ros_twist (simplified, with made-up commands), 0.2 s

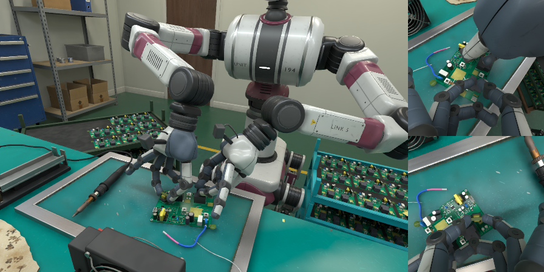R 736 -104 28, 32 -8 -94, -24 -97 0, 17, tips 0 -17 145, 23 102 129, 0 18 146, -23 -22 97. L 694 -34 38, 42 -56 -72, -77 -64 5, 3, tips 0 11 145, 23 -103 128, 0 -10 146, -23 22 97. Camera 1084 111 356, -85 -33 -42, -38 92 5

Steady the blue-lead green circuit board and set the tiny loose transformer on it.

right_twist: {linear: {x: 0.000, y: -0.005, z: -0.024}, angular: {x: -0.01, y: -0.04, z: -0.05}}
right_gripper: {position: 0.002}
right_thumb: {thumb_x: 0.000, thumb_y: 0.000, thumb_z: 0.000}
right_index: {index_x: 0.000, index_y: 0.000, index_z: 0.000}
right_middle: {middle_x: 0.000, middle_y: 0.000, middle_z: 0.000}
right_ring: {ring_x: 0.000, ring_y: 0.000, ring_z: 0.000}
left_twist: {linear: {x: 0.000, y: 0.000, z: 0.000}, angular: {x: 0.00, y: 0.00, z: 0.00}}
left_gripper: {position: 0.003}
left_thumb: {thumb_x: 0.000, thumb_y: 0.000, thumb_z: 0.000}
left_index: {index_x: 0.000, index_y: 0.000, index_z: 0.000}
left_middle: {middle_x: 0.000, middle_y: 0.000, middle_z: 0.000}
left_ring: {ring_x: 0.000, ring_y: 0.000, ring_z: 0.000}
